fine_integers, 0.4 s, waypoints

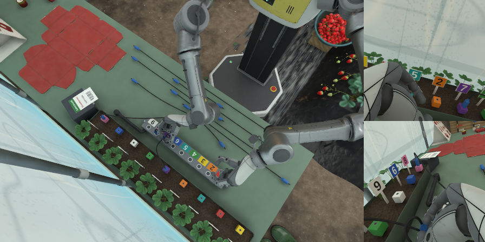R 813 -44 886, 76 4 -65, 0 -100 -6, 0, tips 18 40 122, 20 63 123, 7 48 68, -11 46 60. L 796 194 986, 25 -73 -64, -94 -35 3, 10, tips 17 -32 122, 18 -70 124, 7 -47 80, -11 -44 71. Base. Camera 932 191 1817, -23 -23 -95, -63 78 -3
81273,-4373,88625,-27996,335,-12936,0,1792,3984,12197,1950,6307,12311,684,4837,6775,-1096,4627,6016,79643,19431,98581,20284,-13906,9292,1018,1670,-3224,12171,1782,-7002,12381,702,-4720,8026,-1108,-4375,7117,0,0,0

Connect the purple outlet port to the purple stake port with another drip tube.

81256,-3059,88541,-28047,281,-12979,0,2092,6586,10898,2412,3877,10815,684,4761,6826,-1090,4493,6177,79711,19452,98477,20346,-13843,9256,1067,1693,-3252,12133,1769,-6964,12375,698,-4734,8052,-1112,-4415,7062,-12,-40,-3
